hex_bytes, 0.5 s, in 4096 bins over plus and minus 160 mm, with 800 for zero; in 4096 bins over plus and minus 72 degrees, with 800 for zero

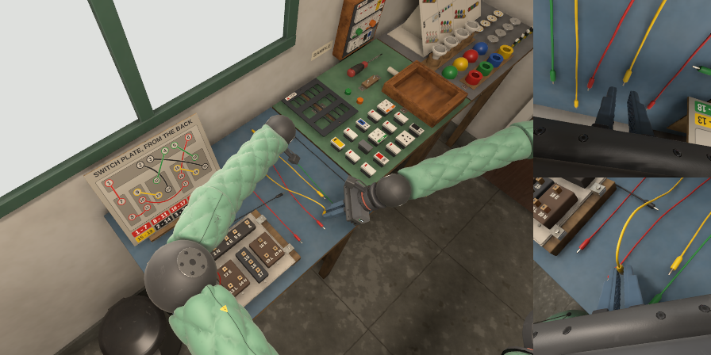R 201 985 474, -70 71 2, 3 0 100, 7. L -4 971 665, -25 94 25, -70 0 -71, 17. Base. Camera 1028, 2 86 52, 100 -2 0

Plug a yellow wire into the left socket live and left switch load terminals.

80C7E4811800800800FF080681D7FB800800800D79800800800
